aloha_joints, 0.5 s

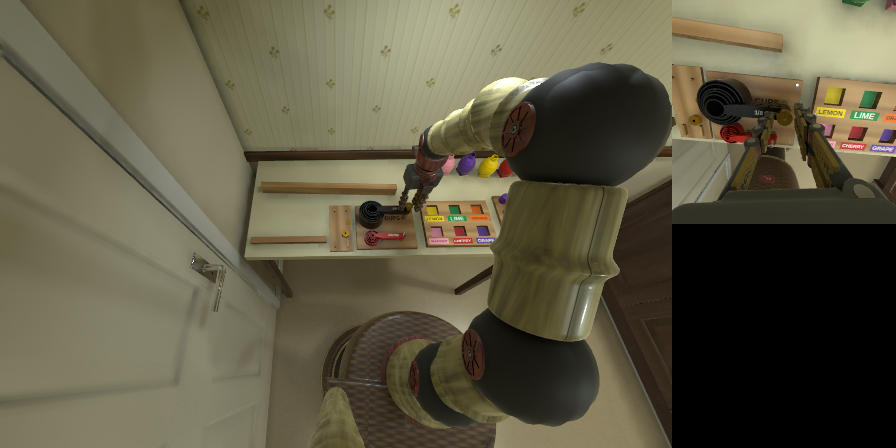R joints 0 8 33 101 0 38 166, 528 3 109, 0 0 -100, 25 -97 0, 34. Torso joints 255. Camera 41 198 866, 46 4 -89, 10 -100 0
[-0.004, 0.135, 0.578, 1.768, 0.004, 0.660, 2.891, 0.26, 0.255]

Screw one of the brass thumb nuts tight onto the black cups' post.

[-0.006, 0.134, 0.579, 1.768, -0.006, 0.661, 2.265, 0.26, 0.255]
